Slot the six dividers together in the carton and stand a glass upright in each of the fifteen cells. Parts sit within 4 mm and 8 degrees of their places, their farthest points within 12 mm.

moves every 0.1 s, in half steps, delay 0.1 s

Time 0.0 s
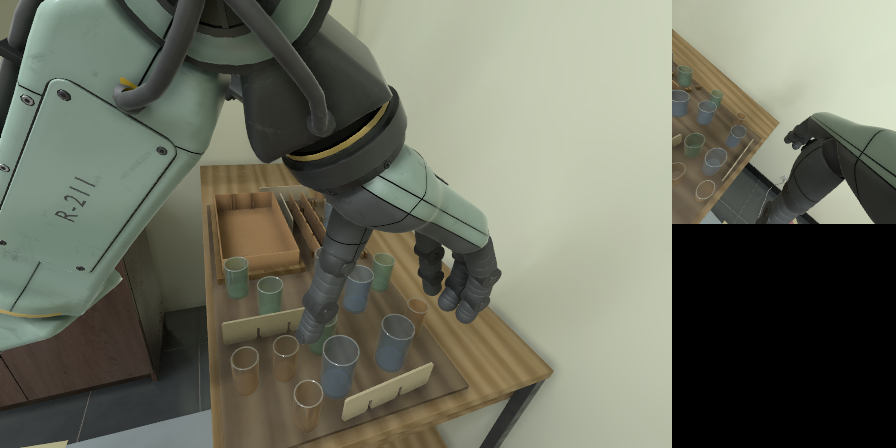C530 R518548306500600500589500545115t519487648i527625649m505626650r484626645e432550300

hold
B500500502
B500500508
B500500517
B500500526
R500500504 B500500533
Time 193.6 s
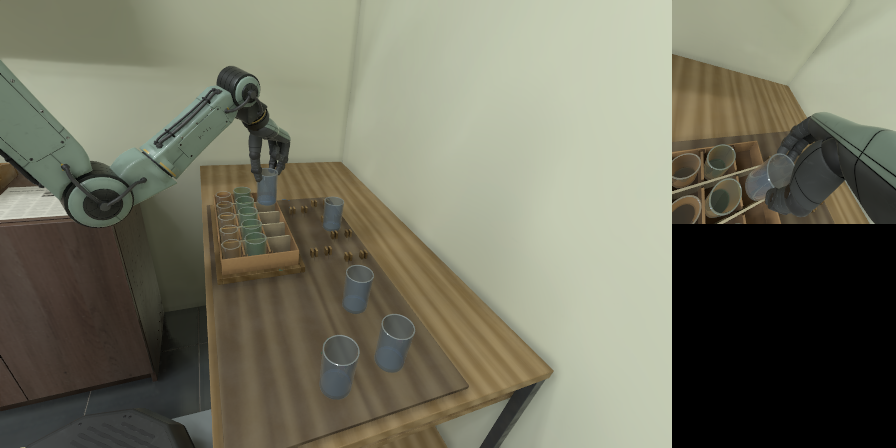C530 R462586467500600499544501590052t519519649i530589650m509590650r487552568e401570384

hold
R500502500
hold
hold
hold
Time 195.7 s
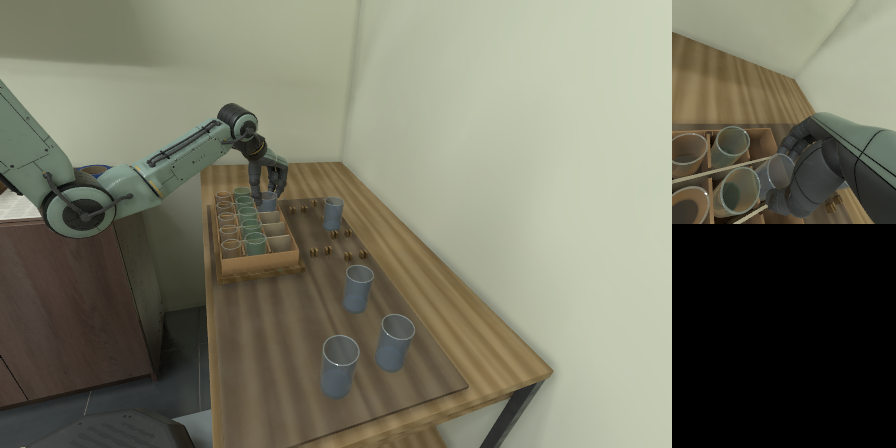C530 R462603467503600499545499589053t519518649i531589650m508590650r487552568e395573379

R500502500500502500500i500501500
R500500500500504500500t500499500i500501500m500501500
Rt500499500i500502500m500501500
R500490500t500495500i500505500m500505500r500500501
R500478500t500494500i500509500m500508500r500498505
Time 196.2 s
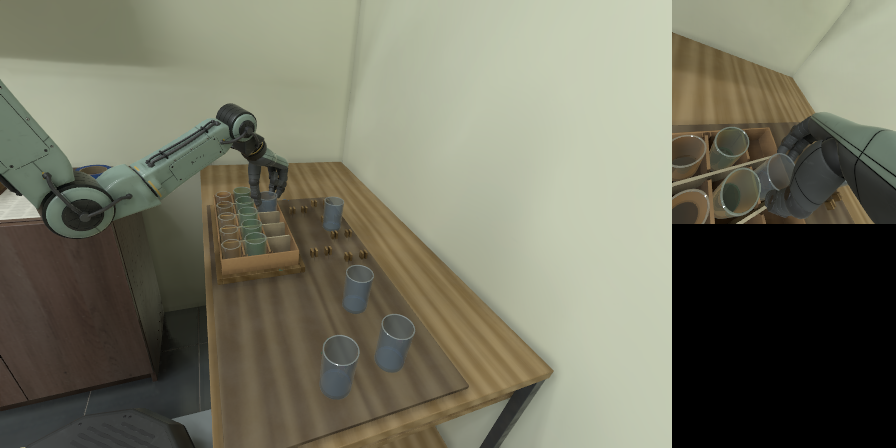C530 R462603467503600499547500588058t519516649i531593650m508593650r487552568e395573379

R502460500t500496500r500497508
R508448501500502500500r500497508
R534450503500508500500r500499506
R564464503498512502500
R587484505500516502500t500501500r500500502
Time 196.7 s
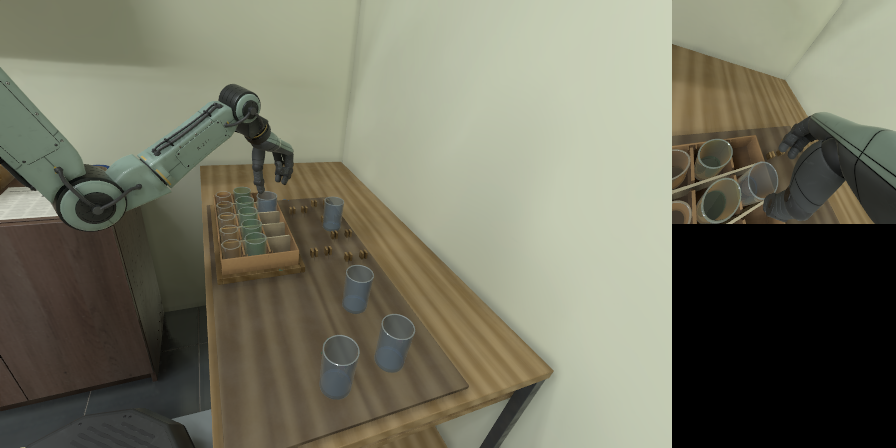C530 R470591467502600499551500586069t519512648i531600650m508600650r487549578e402569384

R599502508500520502500
R603512506500520502500r500500501
R601512506502520500500
R597514506502520498500
R591514505502518498500
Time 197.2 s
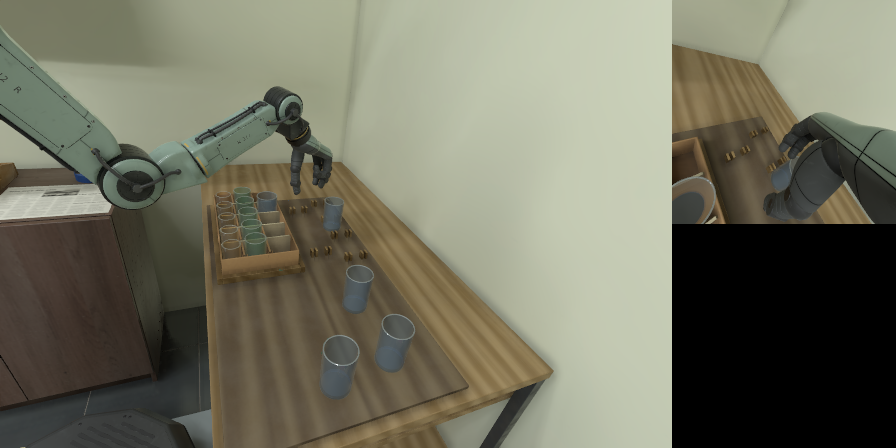C530 R497594469500600499566501575068t519512648i531600650m508600650r487549580e417560391

R575516506502514498500
R558516503502512498500
R536516503502508498500
R520514502502504498500
R510510501
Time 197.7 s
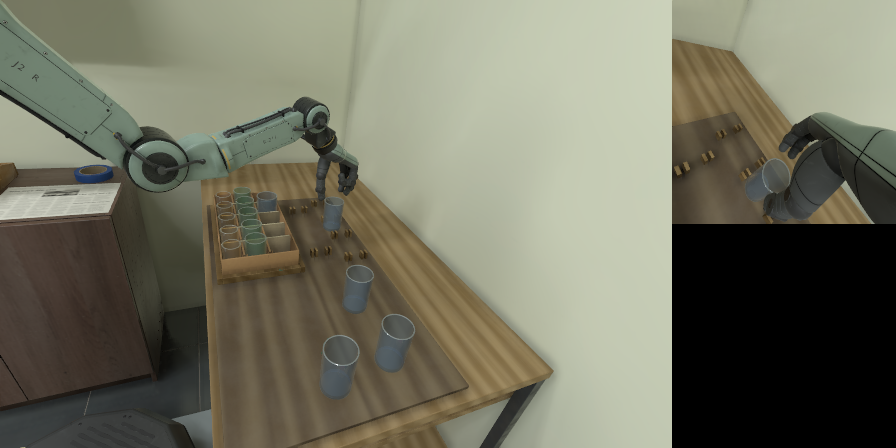C530 R511598470500600500573500569068t519512648i531600650m508600650r487549580e425554394

R504506500500502498500
hold
R498502500500500500500
hold
R500500500
R500502500t500502500i500499500m500498500
R500514500t500505500i500495500m500495500
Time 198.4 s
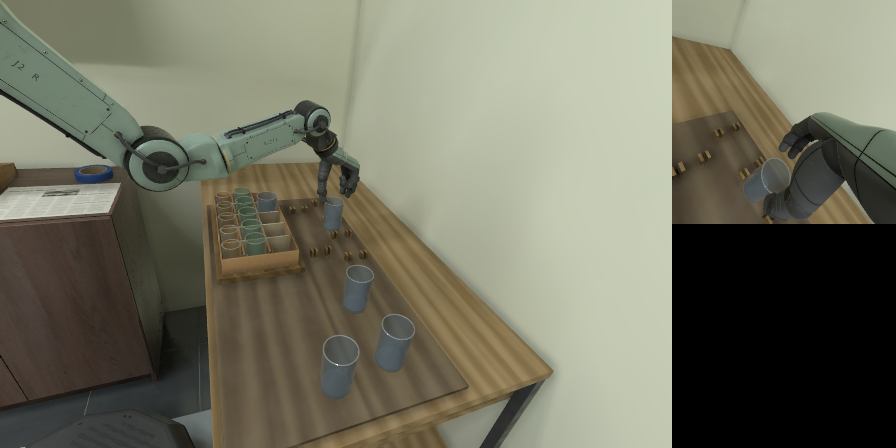C530 R511599470500600500573500568068t519512648i531600650m508600650r487549580e425554395

R500524500m500495500
R500526500t500505500i500495500m500495500
R500520500t500504500i500495500m500494500
R498510500t500504500i500495500m500494500
Rt500499500i500494500m500494500
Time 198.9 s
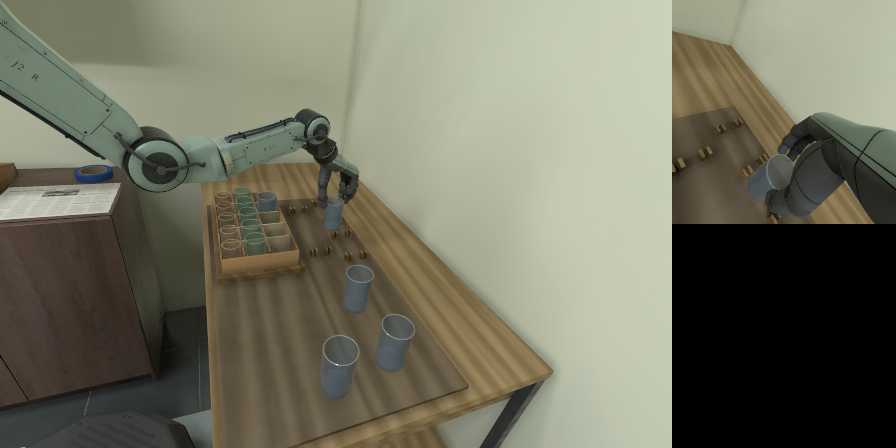C530 R511604470500600500573500568055t519518649i531592650m508592650r487549580e424555394

Ri500494500m500500499
Rt500503500i500499500m500498499
Rt501509499i499500499m500498499r500500498
R500500498t501513499i499498499m500495499r500500496
R500492500i499496499
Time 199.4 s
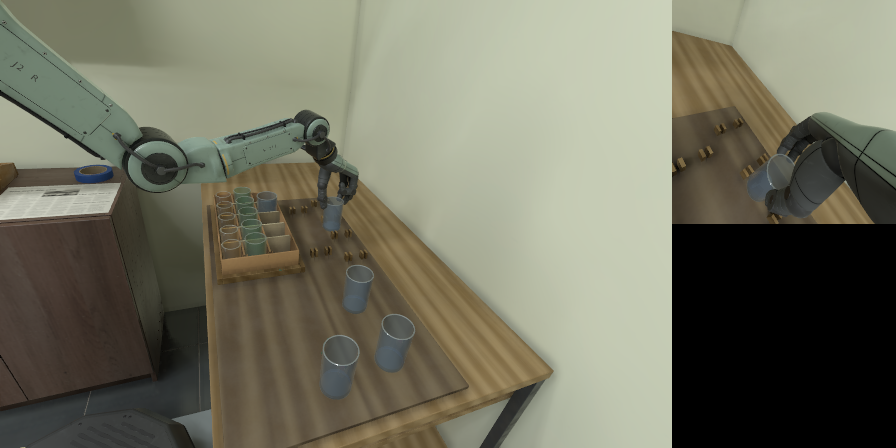C530 R511604470500600500573500568053t519519648i531590650m508591650r487549578e424555394

R500478500i500494500m500493499r500500496
R494456502r500500497
R484442503500498500500r500500497
R463438509500492500500i499495499r500501497
R441440513500488500500
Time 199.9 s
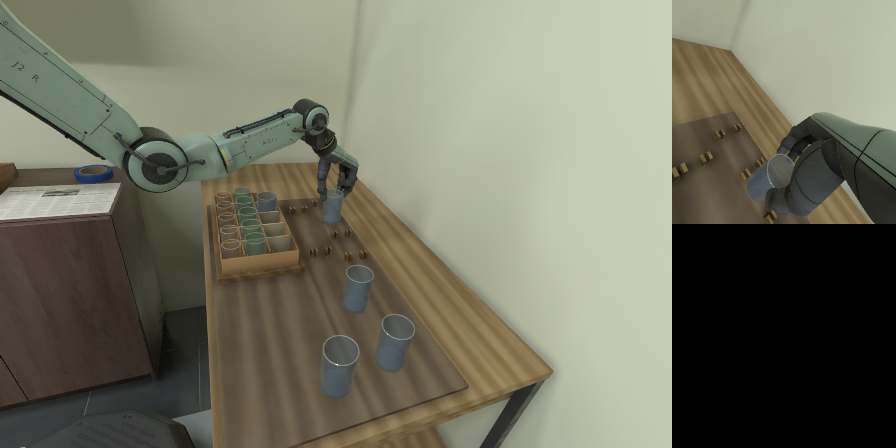C530 R509594471500600500572500569052t519519649i531589650m508590650r487549573e423556394

R421448518500486500500r500501497
R411454521498484502500
R405458522498482502500i500496499r500501497
R405458522500480502500
R405460522500480502500
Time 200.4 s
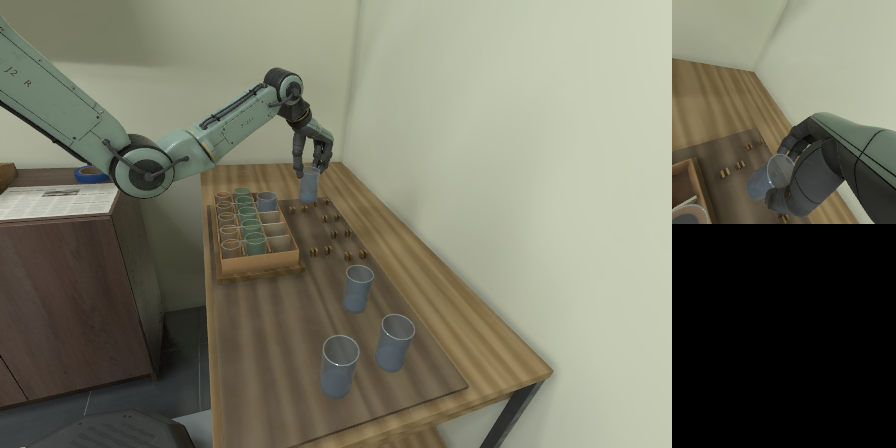C530 R486581476501600500562499579052t519519649i531589650m508590650r487550568e414561395

R405460522498482502500
R403464522498482502500
R409474521500482502500
R427504518500486502500
R447534512500490502500
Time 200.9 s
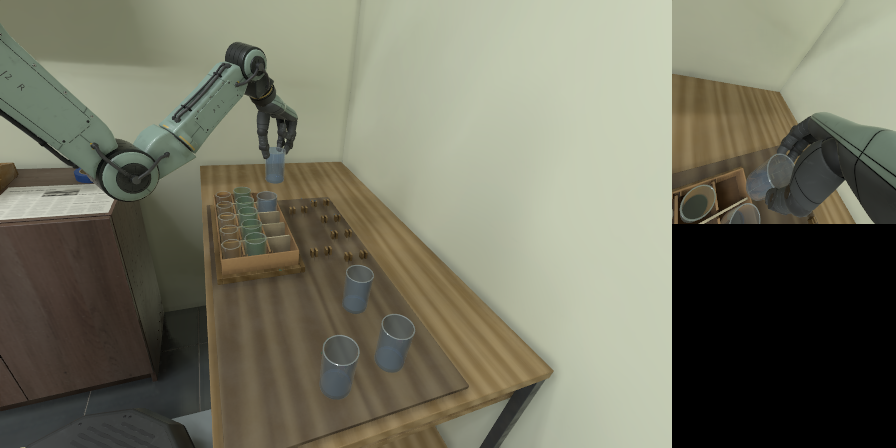C530 R461573481501600500548499588052t519519649i531589650m508590650r487551568e405564396

R472550506
R492552503500498500500
R500542500
R500528500
R500514500
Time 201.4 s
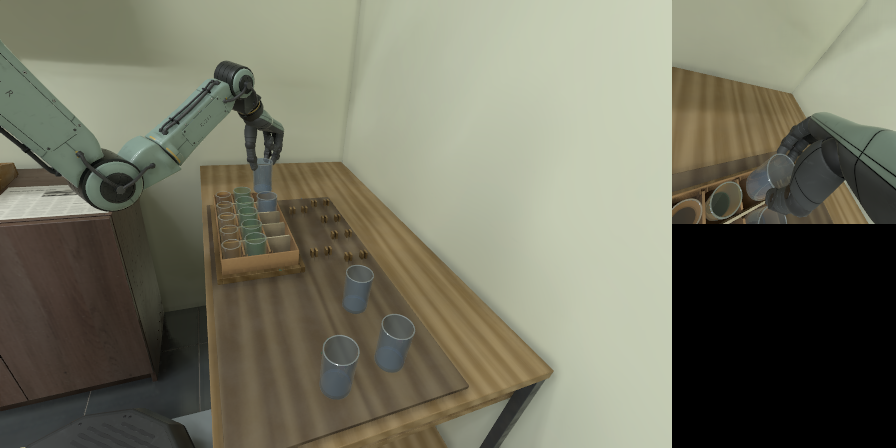C530 R456585483500600500545500590052t519519649i531589650m508590650r487551568e401567392

R500508500
hold
R500502498
hold
hold
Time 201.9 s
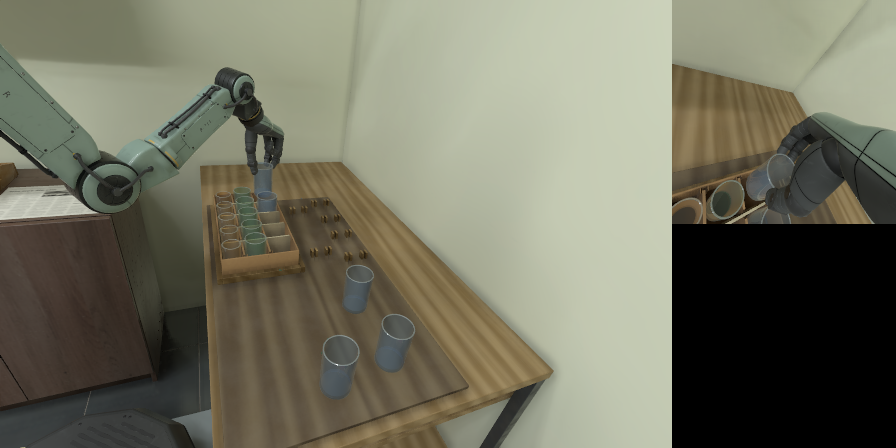C530 R456587482500600500545500590052t519519649i531589650m508590650r487551568e400567391

hold
R498508500498500500500
R498518500498500498500
R500528500
R500536500
R500546500
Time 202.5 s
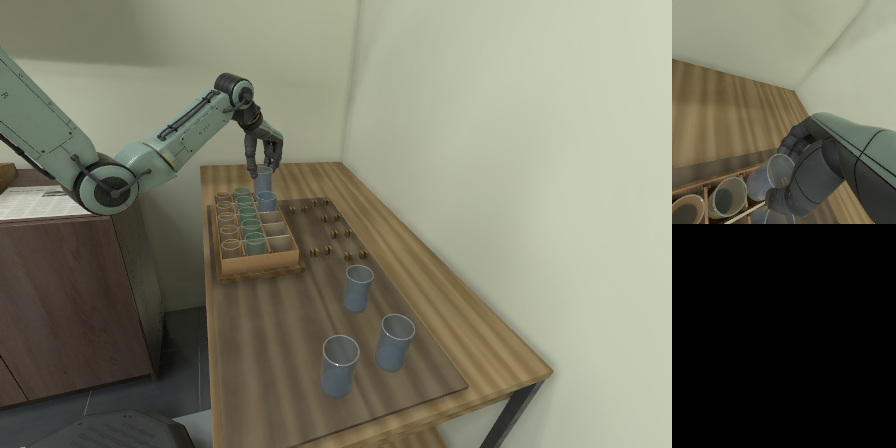C530 R456592482501600499545500590052t519519649i531589650m508590650r487551568e399568390

R500552500
R500544500
R500528500
R500514500
R500506500
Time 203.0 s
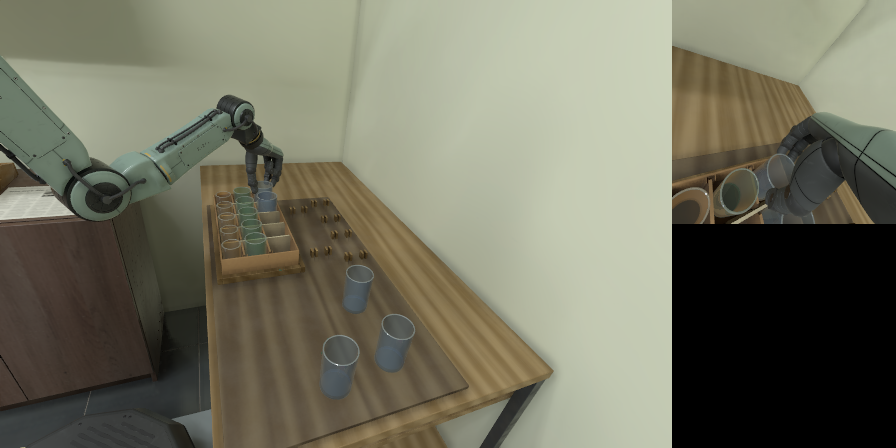C530 R456603483501600499545500590052t519519649i531589650m508590650r487551568e397570388

R500502498
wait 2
R500502500
Rt500508499i499497500m500496499r500501500
Rt500503500i500499500m500499500
R500502500500502500500t500499500i500501500m500501500r500499500
R500502500500504500500r500499500
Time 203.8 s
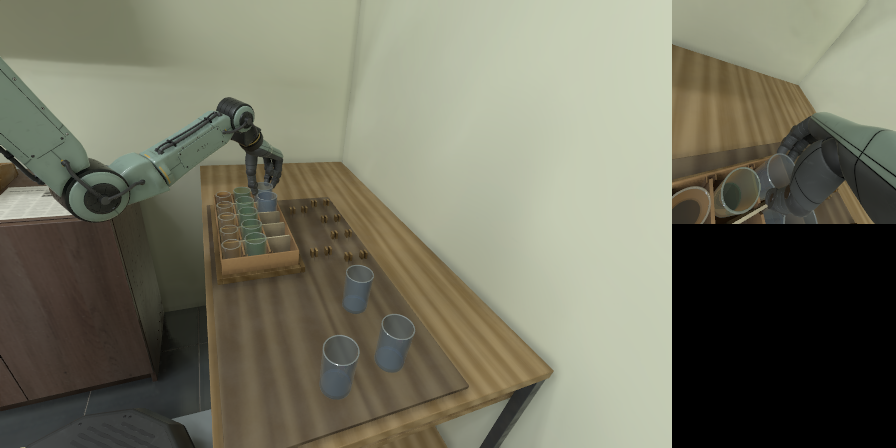C530 R456603483501600499545500589053t520519649i531590650m508591650r487551568e397570388

Rt500499500i500501500
R500502500500502500500t500499500i500501500m500501500
R500498500500504500500t500497500i500503500m500503500
R500488500t500494500i500507500m500509500r500499503
R500476498i500507500r500499506
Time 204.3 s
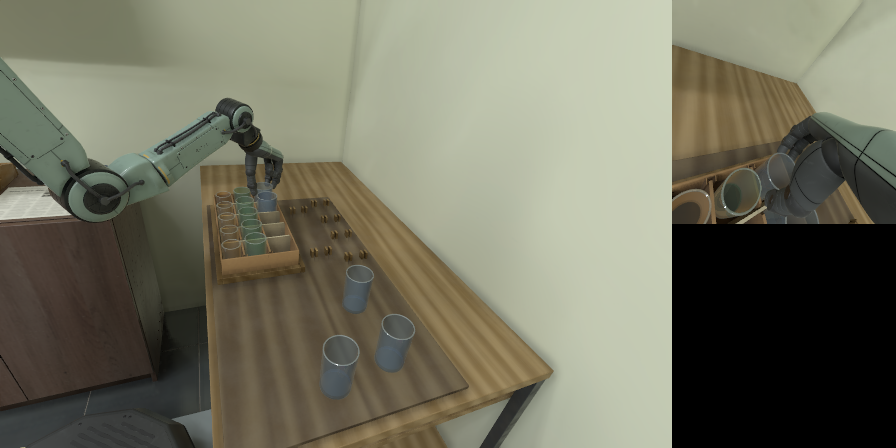C530 R456603482501600499548500588059t519516649i531593650m508594650r487550568e397570388

R500456498t500497500m500504500r500498507
R505440494r500499507
R524444470498506500500r500500506
R541458442498514500500r500500504
R554480423500518502500t500501500
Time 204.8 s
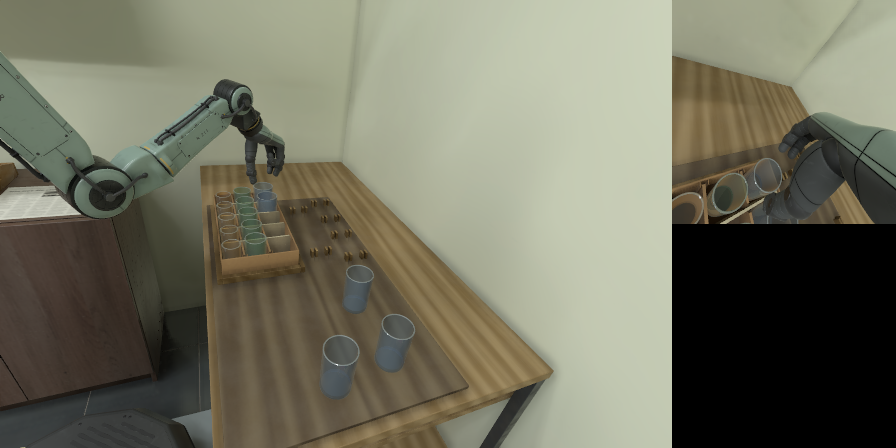C530 R460591478501600499551500586069t519512649i531599650m508600650r487549578e399569388

R561498415500520502500
R565506410500520500500
R565506410500520500500
R565506412498520500500
R565506410498522500500
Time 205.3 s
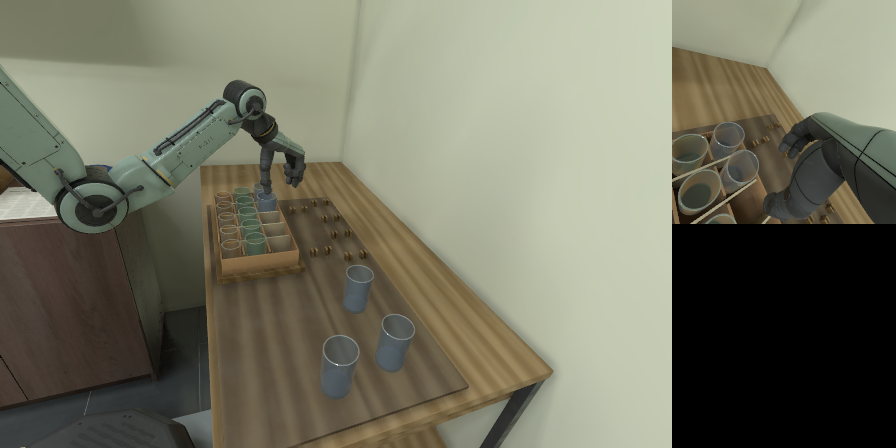C530 R477590454500600500566500575068t519512649i531599650m508600650r487548579e402571378

R565508410500522498500
R565508410500520498500
R565506410498520500500
R565506410498520500500
R565506410498520498500
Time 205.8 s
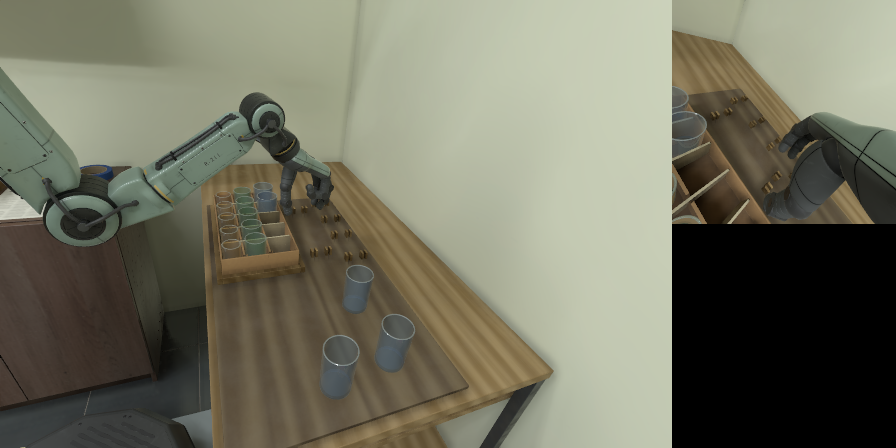C530 R495592429499600500579500561068t519512649i531599650m508600650r487548579e405571371

R565506410500522498500
R565506410500522500500
R565508412498520500500
R563508413498520498500
R561508415500520498500
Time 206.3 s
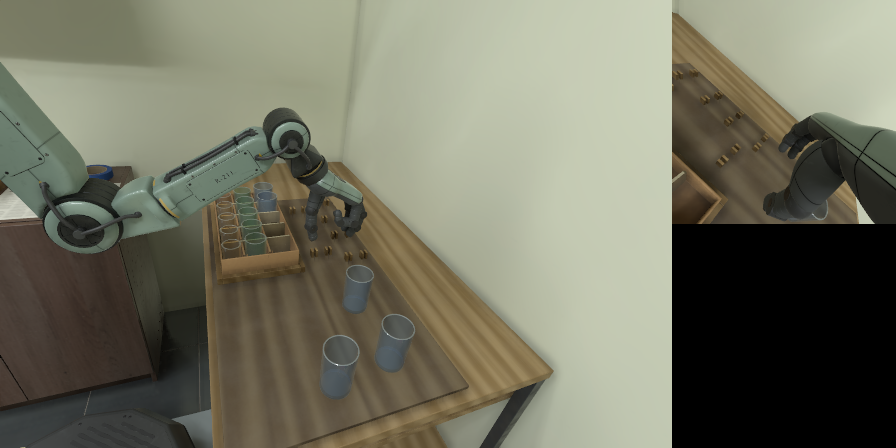C530 R513594405499600500590501544068t519512649i531599650m508600650r487548579e412570365

R552510428500518498500
R543510440500514498500
R531514459498510498500
R518514474498506500500
R509512487
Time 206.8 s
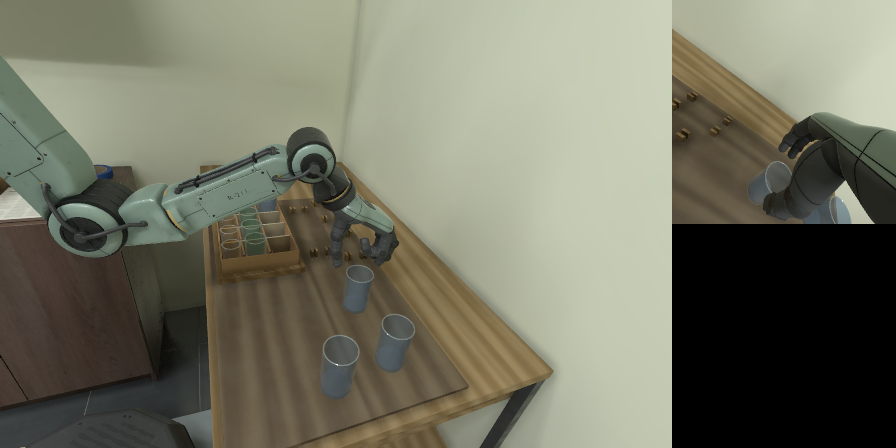C530 R525597388500600500595500532068t519512649i531599650m508600650r487548579e417568361

R504508496500502498500
hold
hold
hold
R500500500
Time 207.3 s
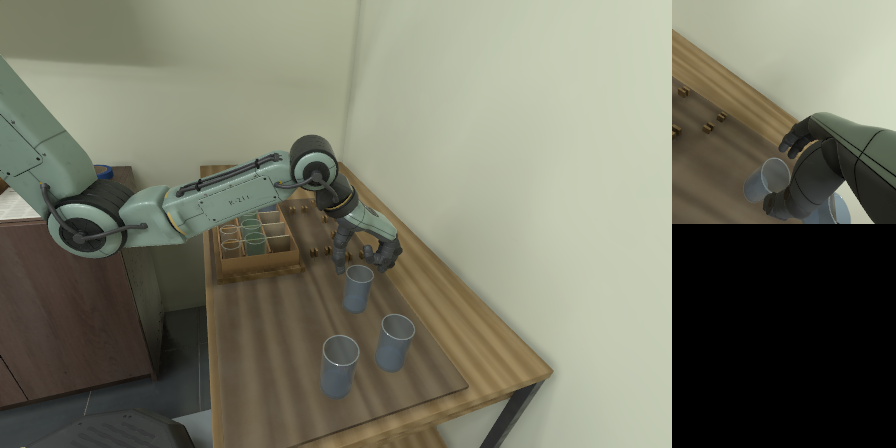C530 R525599387500600500595500531068t519512649i531599650m508600650r487548579e417568361

R500502500t500502500i500498500m500498500
R500514500t500505500i500495500m500494500
R500524500
R500526500t500504500i500495500m500494499
R500520500t500504500i500495500m500494499
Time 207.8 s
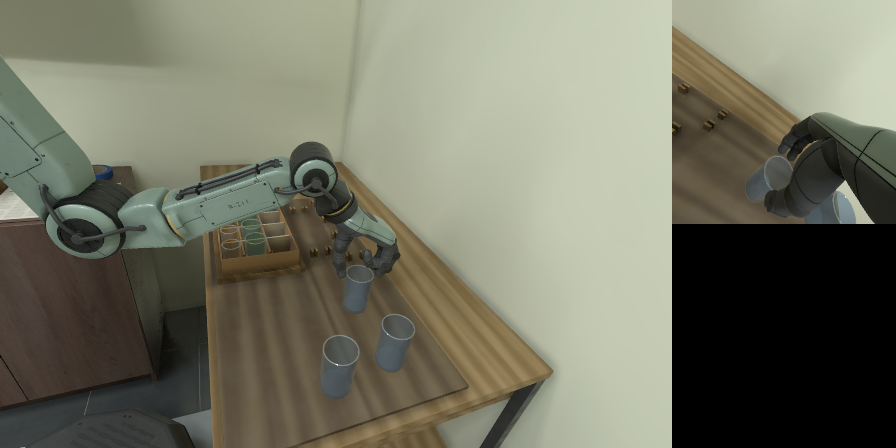C530 R526603387500600500595500531058t520517649i531594650m508594650r487548579e416568361

R498510500t500504500i500495500m500495500
R498504500t500499500i500495500m501500500
Rt500501500i499499500m500499500
Rt500506499i499499499m500498499r500500499
Rt501511499i499497500m500496499r500500496
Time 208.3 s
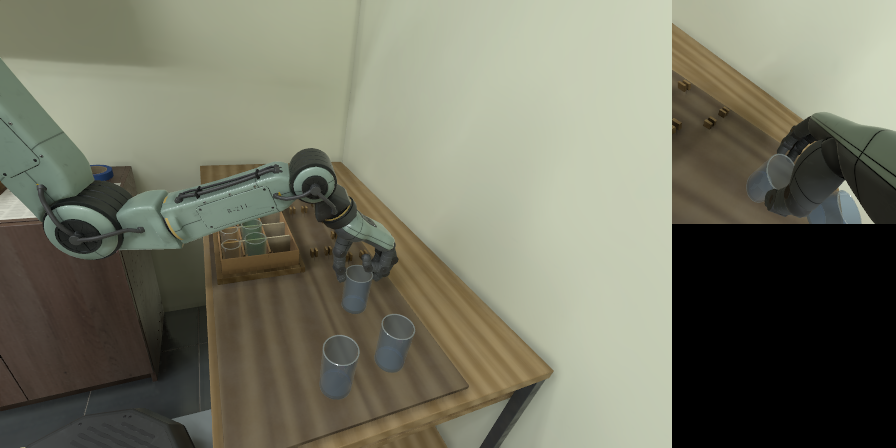C530 R525604387500600500595500531053t519518649i531590650m508591650r487548579e416568361

R500498500t501511499i500496500m500496499
R500490500t501511499i500495500m500494499r500500496
R500478500i500494499r500500497
R495458506500498500500i499494499r500500497
R485444515500494500500r500501497
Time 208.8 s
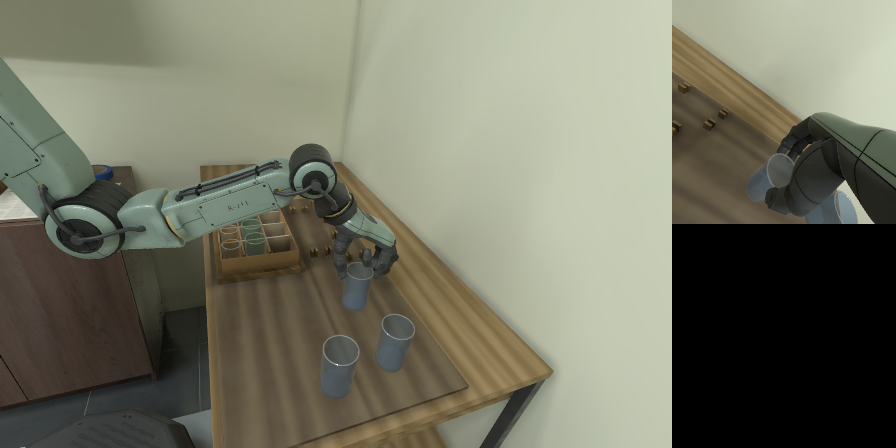C530 R525600387500600500595500531051t520519649i531590650m508590650r487548573e416568361

R469446537500488500500
R450456556500482500500r500501497
R437470569500478502500
R432480576500476502500t500511499r500501497
R430482578500476500500
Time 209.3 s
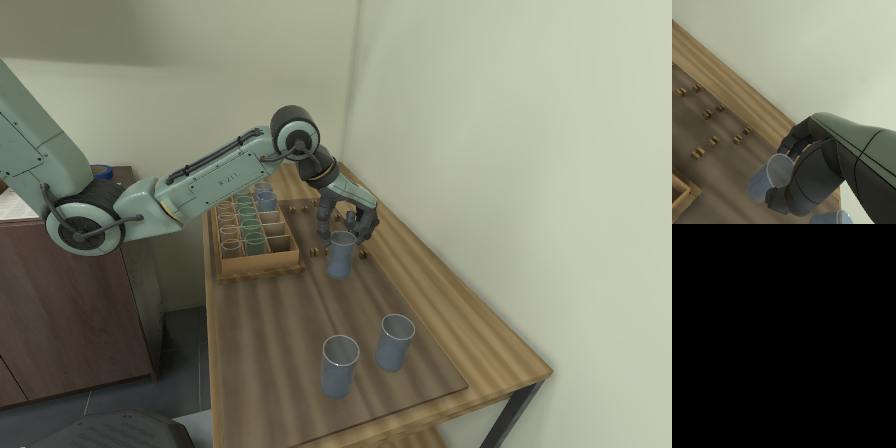C530 R511589403500600500588500547051t520519649i531590650m508590650r487550569e412570365

R430484578500476502500
R430484578500474502500r500501499
R430482580500474502500
R430484580500474502500
R430484578502474502500
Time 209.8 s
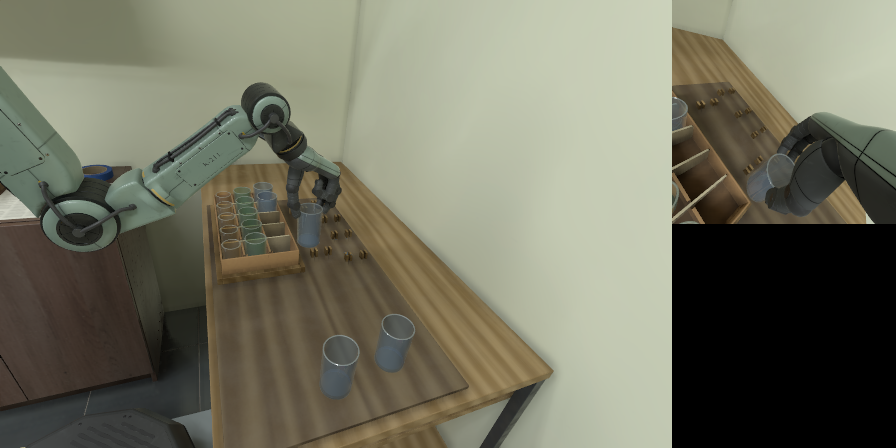C530 R492585424500600499575500566051t520519649i531590650m508590650r487551567e406571370

R430484578502474502500
R430484578500476500500
R434486576500476500500
R439494569502478502500
R450504556502482502500
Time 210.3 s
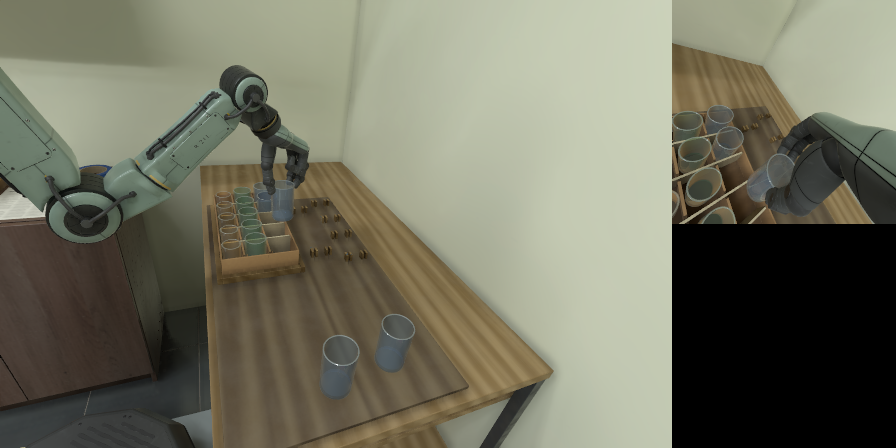C530 R474581445501600499558500581051t520519649i531590650m508590650r487551567e402572376

R461516543500486502500
R476522526500492502500
R489520511502496500500
R498514502
R500508500
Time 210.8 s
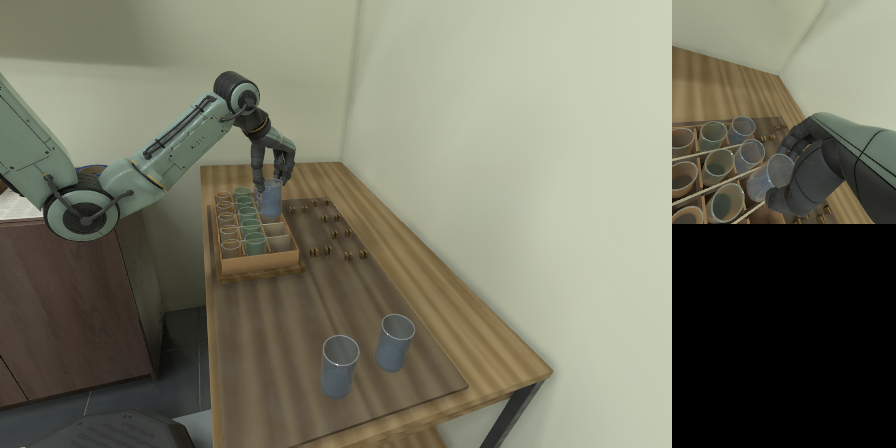C530 R468586451500600500552500585051t520519649i531590650m508590650r487551567e399572376

hold
R500502500
hold
hold
hold
R500508500
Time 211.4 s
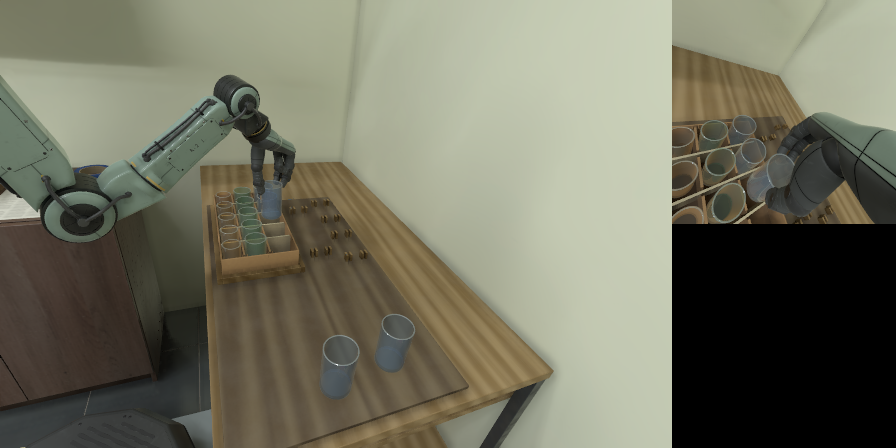C530 R468587451500600500552500585051t520519649i531590650m508590650r487551567e398573376

R500518500
R498528500
R498536500
R500546500
R500552500
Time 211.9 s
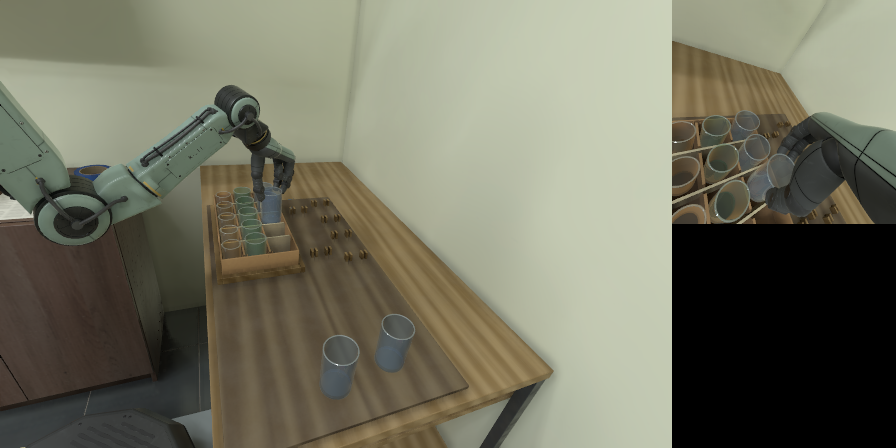C530 R468594451500600500552500585051t520519649i531590650m508590650r487551567e395574374

R500544500
R500530498
R500516500
R500506500
hold
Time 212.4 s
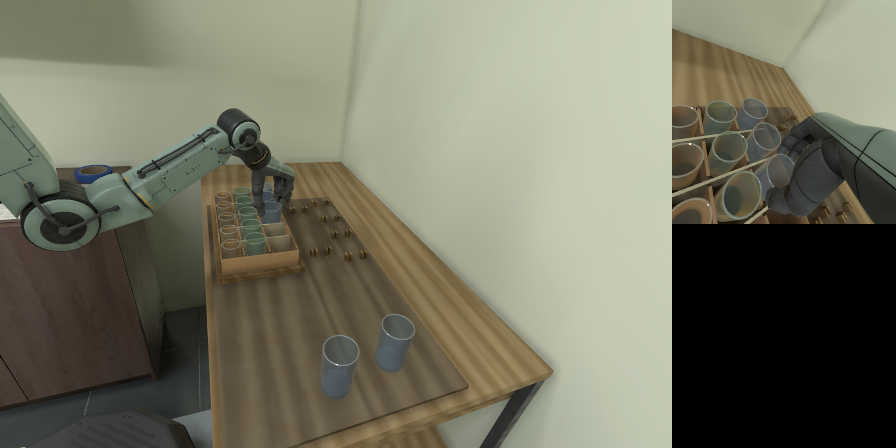C530 R468603451500600500552500585051t519519649i531590650m508590650r487551567e393575372

hold
R500502500t500508499i500497500m500496499
R498502500500502500500t500503500i500499500m500499500
R498502500500504500500t500499500i500501500m500501500
hold
R500502502500502502500t500499500i500501500m500501500
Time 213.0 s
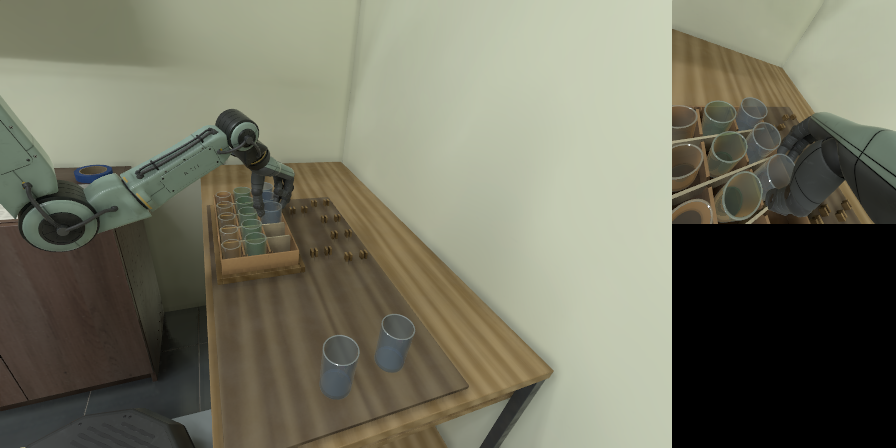C530 R468603451500600500554500584054t519518649i531591650m508592650r487551567e393575372

R500500502500504502500i500501500m500501500
R500490500500502500500t501497500i500503500m500503500
R500476500t501494500i500507500m500507500r500499504
R502456500i500508500m500507500r500497507
R504442494500502500500t500497500r500497508
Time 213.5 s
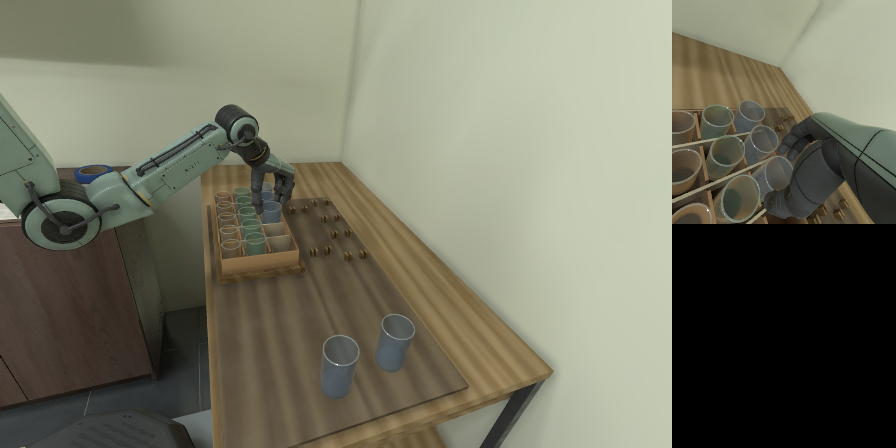C530 R468598451500600500555500584066t520512649i531598650m508598650r487550571e394574373

R520444472500508500500r500499507
R538458449500514500500t500501500r500500505
R552476430500518500500
R560494419498520500500r500500502
R561504415498522500500
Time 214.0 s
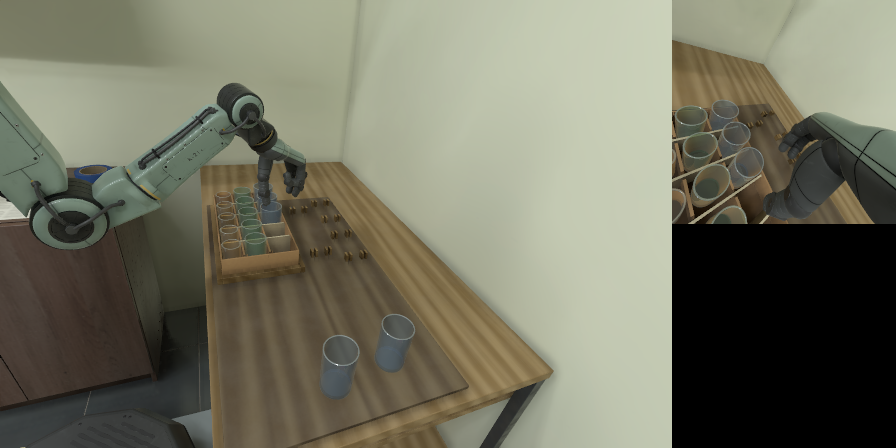C530 R479589437500600500565500576068t520512649i531600650m508600650r487548579e399573371

R563506415498522500500
R563506413500522500500
R563506413500522500500
R563506413498524500500
R563506415498524498500
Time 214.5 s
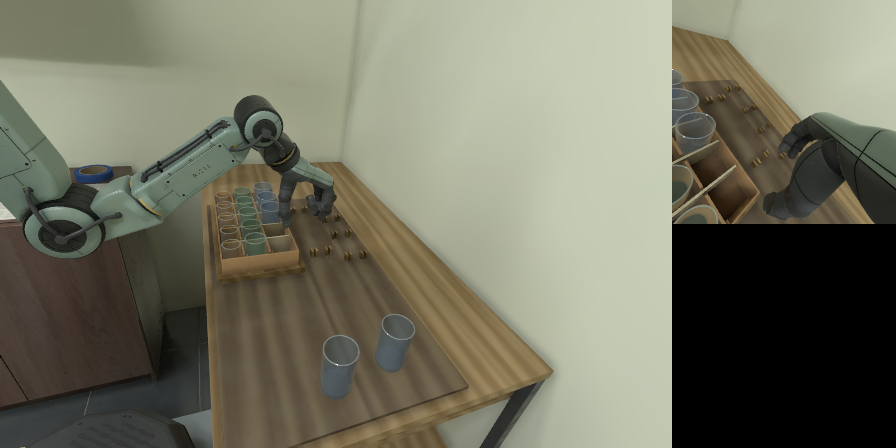C530 R496590413499600501580500560068t520513649i531600650m508600650r487548580e403573365

R563506415498522498500
R563506415498522498500
R563506413498524500500
R563506413500524500500
R563504415500522498500
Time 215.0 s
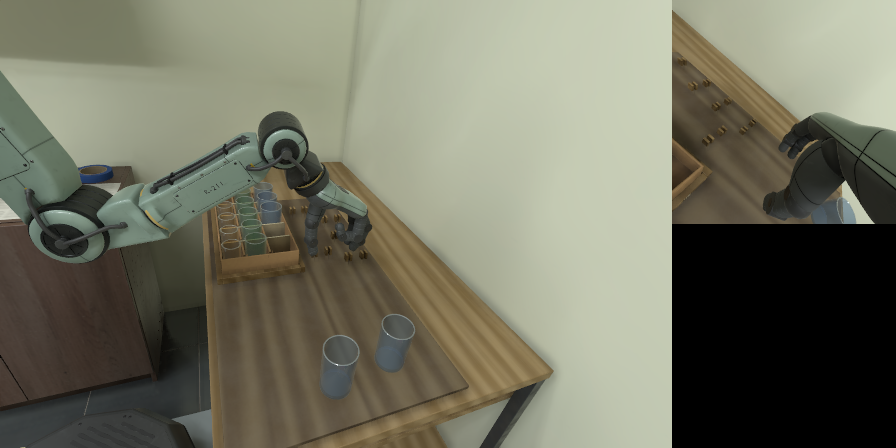C530 R514592389499600501591501541068t520513649i531600650m508600650r487548580e411570360

R563504415498522498500
R563506415498522498500
R563506415498522498500
R559506417500522498500
R556508423500522498500
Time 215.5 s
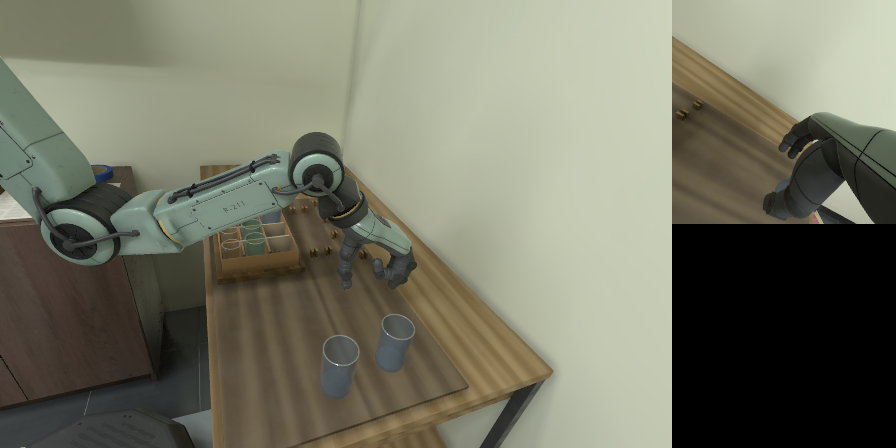C530 R531594365499600501598500521068t520513649i531600650m508600650r487548580e422566354

R549510436498518498500
R538512451498514498500
R523516468498508498500
R513516483500504498500
R505512492
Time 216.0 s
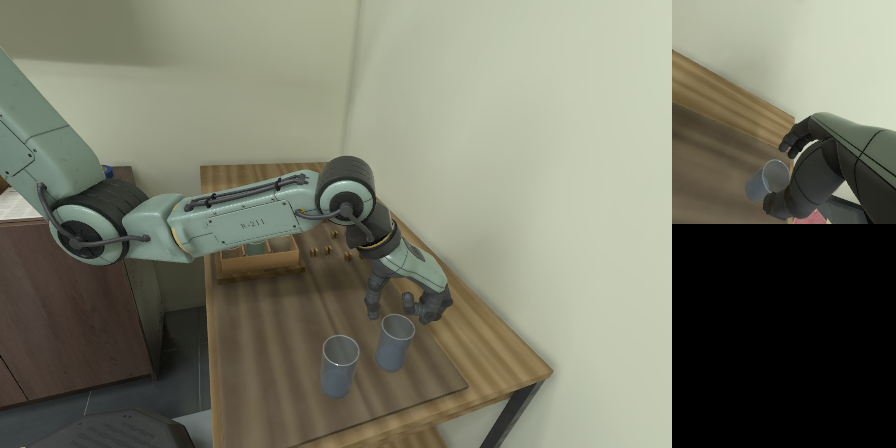C530 R540598353500600500599500510068t520513649i531600650m508600650r487548580e427562351

R502506498498502500500
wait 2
R500500500
hold
R500502500t500501500i500498500m500498500
R500512500t500504500i500495500m500495500
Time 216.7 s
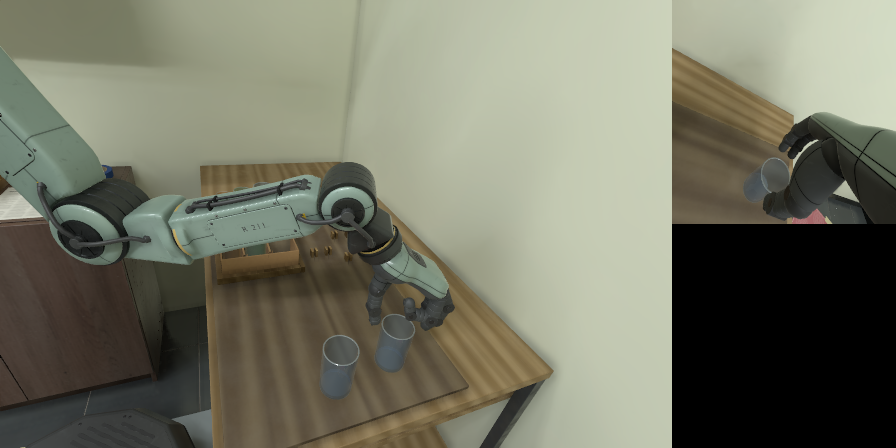C530 R540599352500600500600500510068t520513649i531600650m508600650r487548580e428562351

R500524500m500495500
R498526500t500504500i500495500m500495500
R498520500t500504500i500495500m500495500
R500510500t500504500i500495500m500495500
Rt500504500i500495500m500495500
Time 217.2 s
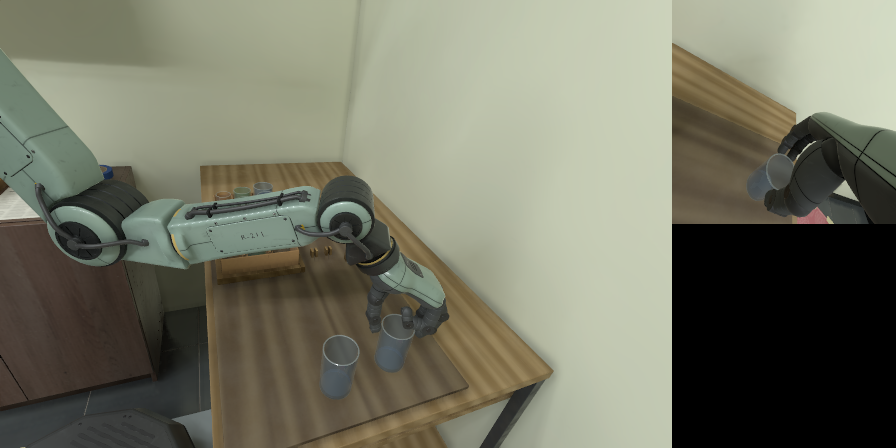C530 R540604352500600500600500510055t520518649i531592650m508592650r487548580e427563351

Rt500501500i500499500m500499500
Rt500505499i499498499m500498499r500500499
Rt500509499i499497499m500497499r500500496
Rt500511499i499495500m500496499
R500490500i500495500r500500496
R496478504t501511499i500494500m500494499r500500497
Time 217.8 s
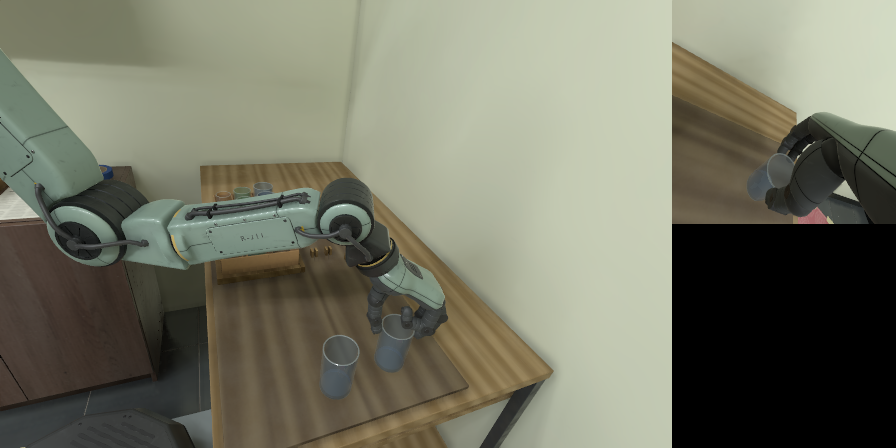C530 R540604352500600500600500510052t519519649i531591650m508591650r487548575e427563351

R486466519502494500500i500494499r500500497
R471460536502488500500r500501497
R453460558500482500500
R442464575500476500500r500501497
R436470581500474500500
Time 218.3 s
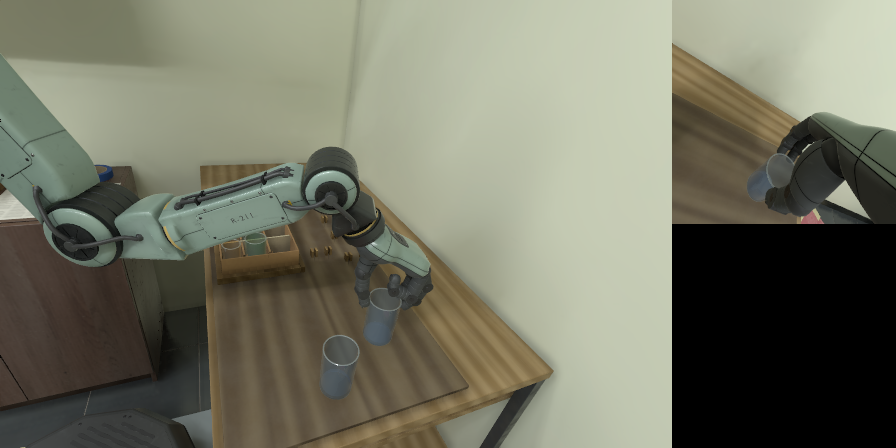C530 R531594364500600500597500522052t520519649i531590650m508590650r487550571e421566354

R435470584500474500500r500501497
R433470584500474502500
R433470584500472502500
R433470584500472502500r500501499
R433470586500472502500
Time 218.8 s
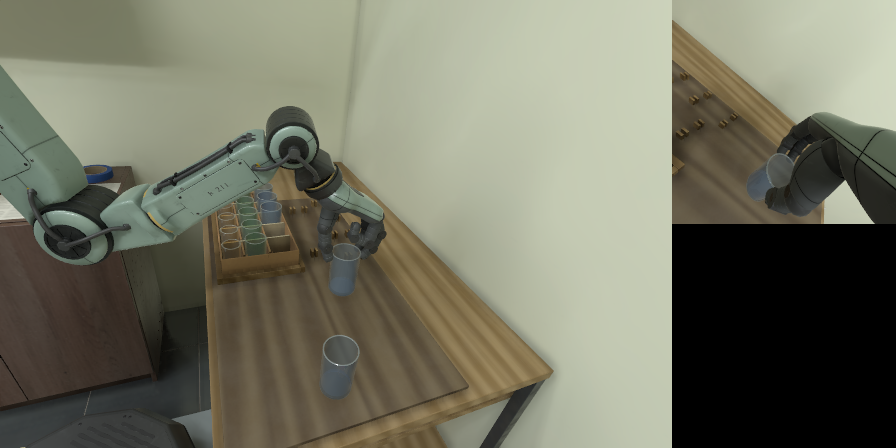C530 R513586387501600499589499546052t520519649i531590650m508590650r487551568e413570360

R433472586502474502500
R435472584502474502500
R435470584500472502500
R433470584500472502500
R433470584502474502500
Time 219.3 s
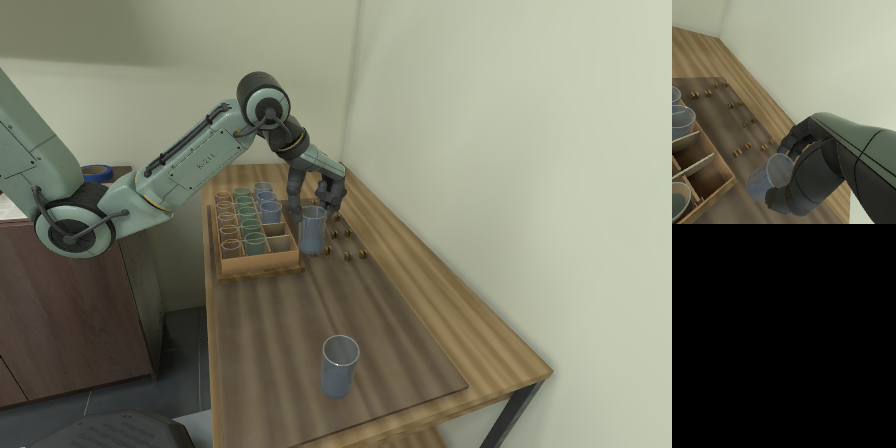C530 R494578410501600499575500566052t520519649i531590650m508590650r487551567e408571366

R433472586502474502500
R435474584500474502500
R436480581500474502500
R444500573502476502500
R455524558502480502500
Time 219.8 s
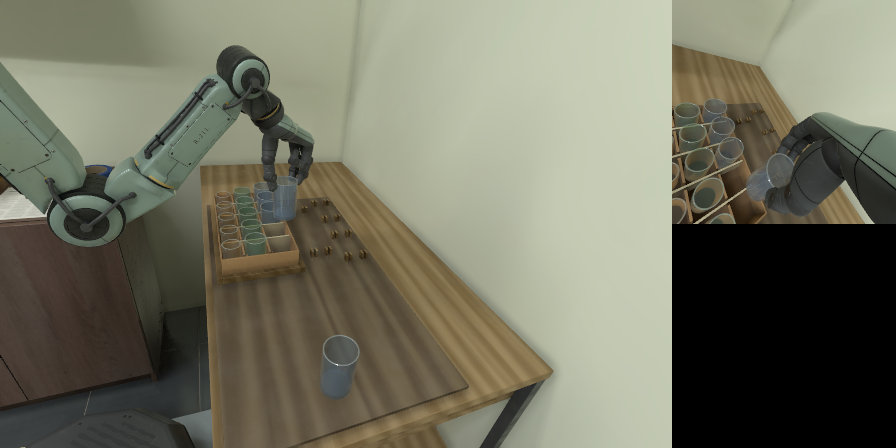C530 R477573431501600500557500582052t520519649i531590650m508590650r487551567e406571373

R473546532
R491556511
R500548502
R500532500
R500518500
